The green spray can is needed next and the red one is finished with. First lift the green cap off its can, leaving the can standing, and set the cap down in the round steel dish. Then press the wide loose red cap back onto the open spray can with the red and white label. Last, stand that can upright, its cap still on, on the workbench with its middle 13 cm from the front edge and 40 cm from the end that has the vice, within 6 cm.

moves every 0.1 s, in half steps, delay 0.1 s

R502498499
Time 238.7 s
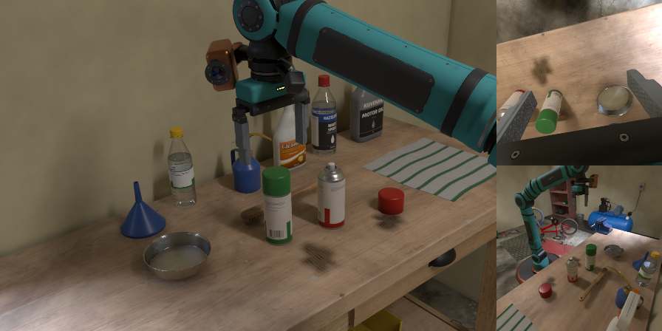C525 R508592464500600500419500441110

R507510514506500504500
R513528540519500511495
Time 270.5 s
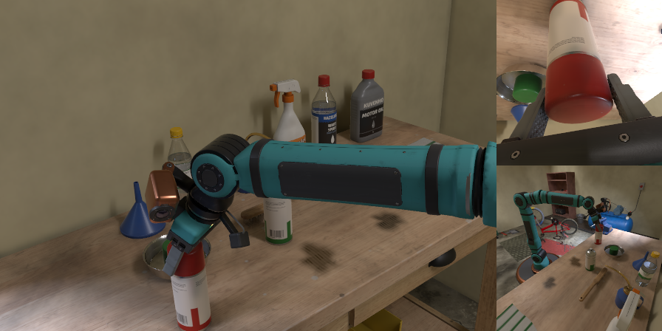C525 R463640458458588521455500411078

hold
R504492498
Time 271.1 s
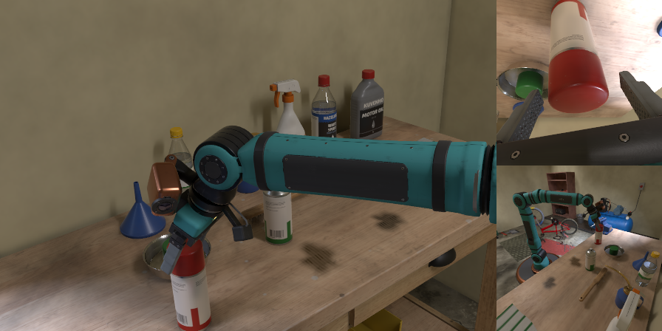C525 R465634457458588521455500411098

R543396479
R538412481
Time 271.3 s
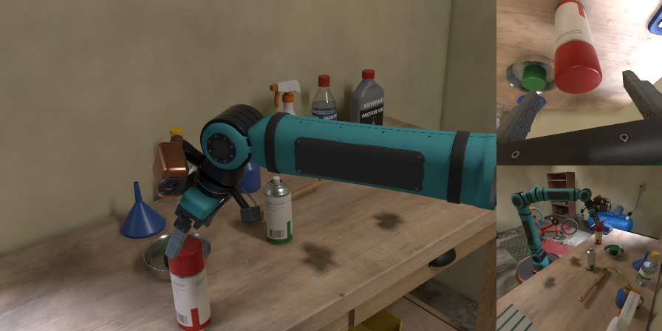C525 R469624455458588521455500411101

R523446488
R511474495
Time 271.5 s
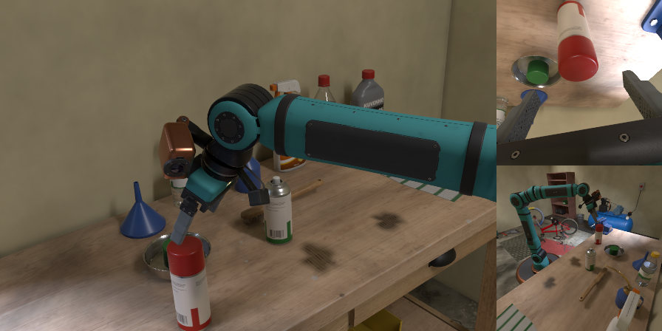C525 R472617454458588521455500411101

hold
hold
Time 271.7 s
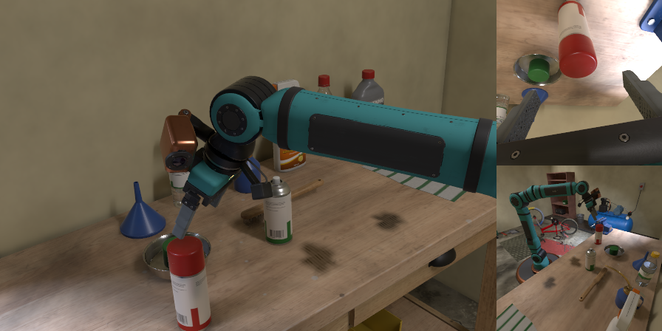C525 R473615453458588521455500411101

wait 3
R504498500
hold
hold
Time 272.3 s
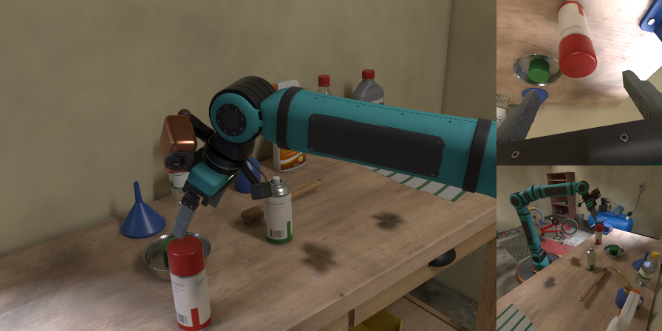C525 R472615453458588521455500411101

hold
hold
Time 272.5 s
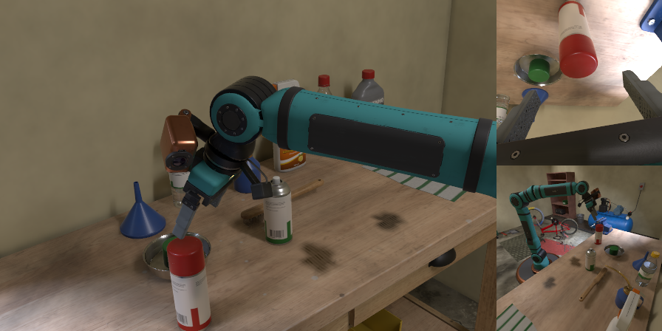C525 R473615453458588521455500411101

hold
hold
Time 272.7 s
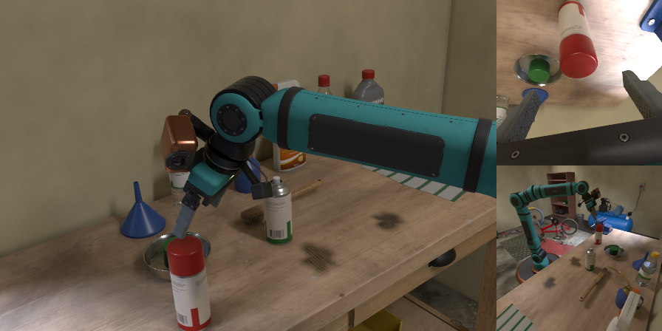C525 R473615453458588521455500411101

hold
hold
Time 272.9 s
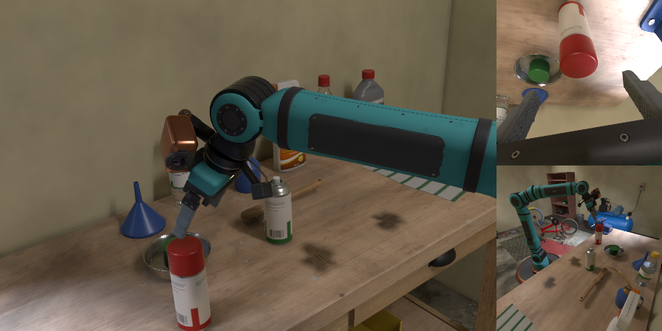C525 R473615453458588521455500411101

hold
hold
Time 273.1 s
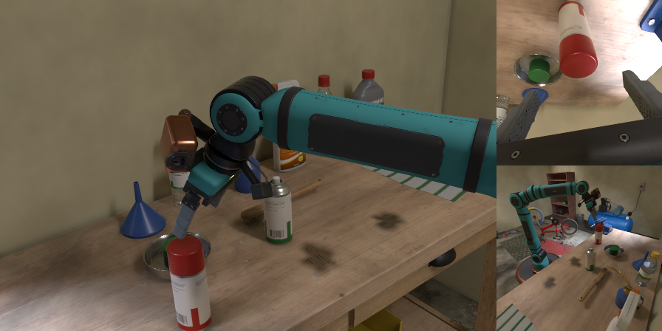C525 R473615453458588521455500411101

done
